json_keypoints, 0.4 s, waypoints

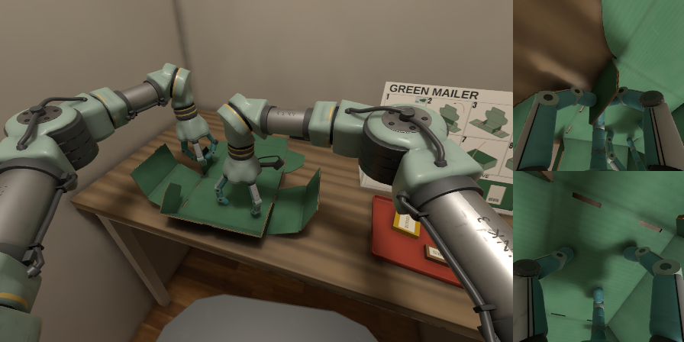R 510 107 817, -1 0 -100, -96 29 1, 81, tips 0 -49 147, 42 24 147, -42 24 147. L 628 254 845, -2 -17 -99, 80 -59 9, 10, tips 0 14 133, 11 -6 133, -11 -6 132. Base. Head 8 38. Camera 107 13 1246, 77 11 -62, 14 -99 0
{"right": {"points": [511.3, 107.2, 937.4, 558.4, 92.5, 817.0, 461.9, 122.3, 817.9], "thumb": [0.0, -48.6, 146.6], "index": [42.2, 23.8, 146.8], "middle": [-41.9, 24.2, 146.6]}, "left": {"points": [630.3, 274.5, 963.7, 640.1, 245.5, 846.7, 616.5, 263.1, 844.1], "thumb": [0.0, 13.7, 132.5], "index": [10.6, -5.9, 132.7], "middle": [-10.8, -6.1, 132.4]}, "base": [0.0, 0.0, 0.000], "head": [0.145, 0.672]}

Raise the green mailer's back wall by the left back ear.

{"right": {"points": [509.9, 106.9, 917.2, 559.9, 91.8, 797.2, 459.9, 122.2, 797.2], "thumb": [0.0, -49.4, 146.1], "index": [42.2, 27.9, 148.8], "middle": [-42.8, 25.2, 148.1]}, "left": {"points": [631.7, 274.8, 962.6, 638.9, 247.6, 845.3, 620.2, 261.5, 843.3], "thumb": [0.0, 12.7, 132.7], "index": [9.2, -5.7, 132.7], "middle": [-4.5, -2.6, 132.5]}, "head": [0.147, 0.672]}
